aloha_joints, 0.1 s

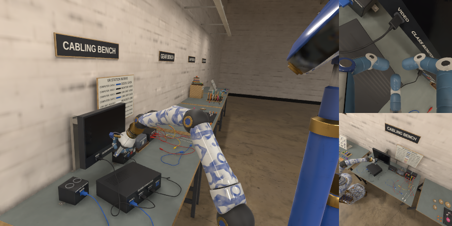R joints 42 36 17 75 7 34 38, 675 -304 215, 61 -9 -79, 19 -95 26, 24, tips 0 -20 132, 17 10 133, -17 10 133. Torso joints 529. Base. Camera 102 584 702, 30 -92 -24, -94 -32 6
[0.729, 0.631, 0.291, 1.315, 0.131, 0.596, 0.655, 0.17, 0.000, -0.020, 0.132, 0.017, 0.010, 0.133, -0.017, 0.010, 0.133, 0.529, 0.000, 0.000, 0.000]

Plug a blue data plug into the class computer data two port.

[0.732, 0.631, 0.292, 1.316, 0.132, 0.596, 0.653, 0.17, 0.000, -0.020, 0.133, 0.017, 0.010, 0.133, -0.017, 0.010, 0.133, 0.529, -0.006, -0.025, 0.002]
